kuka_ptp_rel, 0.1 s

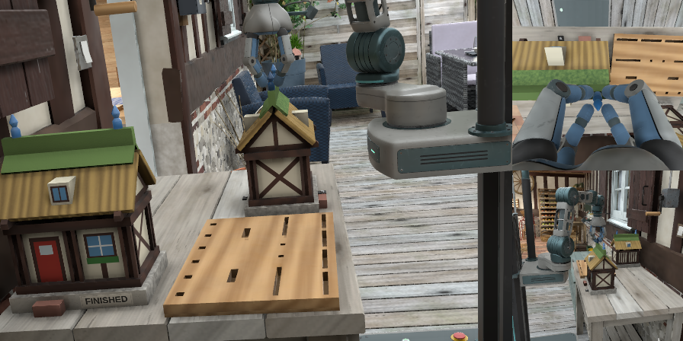R joints 66 -108 5 95 -1 77 0, 390 93 317, 3 3 -100, 72 69 4, 26, tips 0 -22 157, 23 0 157, 0 22 157, -22 0 157. Torso joints 585. Base. Camera 337 1417 460, 8 -96 -25, -99 -5 -10

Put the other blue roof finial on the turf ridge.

PTP_REL {A1 -0.62, A2 0.49, A3 -0.45, A4 -1.08, A5 -0.16, A6 1.53, A7 0.30}
GRIP(25.5)
